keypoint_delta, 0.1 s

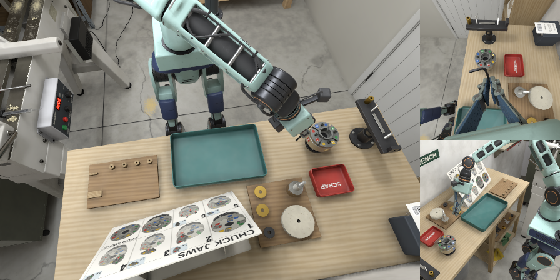R 262 606 299, 52 85 10, 40 -14 -90, 4. Base. Camera 809, -2 91 41, 100 2 0

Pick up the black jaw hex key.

R531524487518470551519475562 B500500500
